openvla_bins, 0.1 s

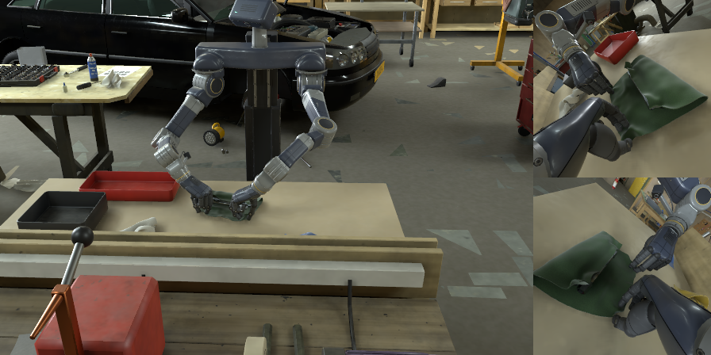R -231 118 1890, 1 91 42, 96 11 -27, 7, tips 15 31 125, 15 63 126, 6 44 75, -10 40 66, -22 40 60. L -79 135 1849, -4 90 44, 96 16 -24, 19, tips 15 -30 125, 23 -63 126, 6 -63 125, -10 -40 66, -21 -39 60. Base. Camera 1744, -1 -90 -43

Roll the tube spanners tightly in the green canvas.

129 128 128 128 128 128 0 128 129 128 128 128 128 128 128 128 128 128 128 128 128 128 127 128 128 128 128 128 27 128 128 128 128 129 128 128 129 128 128 128 128 128 128 128 128 128 128
